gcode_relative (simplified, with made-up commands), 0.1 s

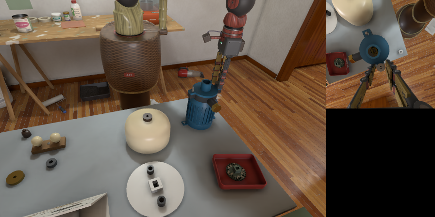R 525 398 200, 0 0 -100, -100 4 0, 33. Base. Camera 1147 142 583, -76 5 -64, 4 100 3

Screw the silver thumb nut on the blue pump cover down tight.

G91 G1 X0.0 Y0.0 Z0.0 A0.0 B0.0 C12.0 S33.3
